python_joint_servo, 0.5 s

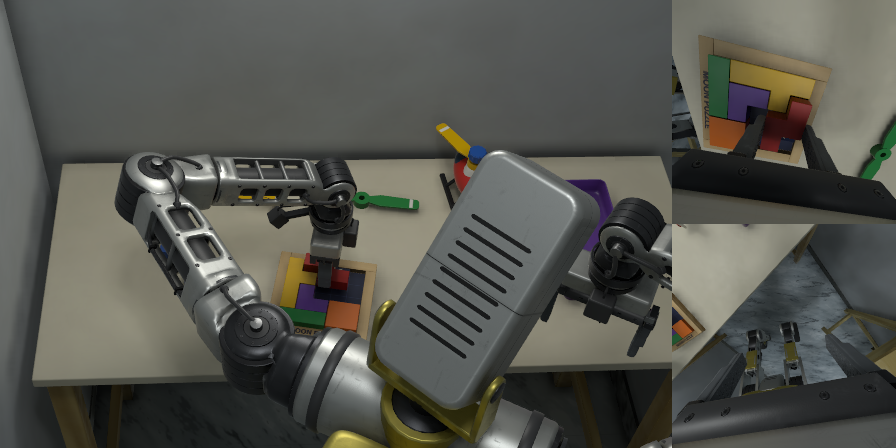R joints 117 44 -86 123 -62 98 -99, 313 -137 299, 0 0 -100, 0 -100 0, 110. L joints 93 62 -110 108 -94 73 -26, 408 290 60, 0 0 -100, 95 30 -1, 50. Torso joints 381. Base. Camera -560 -125 1448, 59 25 -77, 44 -90 5
right.servo_j([2.038, 0.772, -1.505, 2.144, -1.074, 1.709, -1.722])
right.gripper.move(0.110)
left.servo_j([1.619, 1.084, -1.923, 1.888, -1.643, 1.271, -0.451])
left.gripper.move(0.050)
torso.move(0.381)
base.move(0.000, 0.000, 0.000)

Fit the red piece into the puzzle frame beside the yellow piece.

left.servo_j([1.594, 1.079, -1.930, 1.874, -1.659, 1.246, -0.446])
left.gripper.move(0.038)
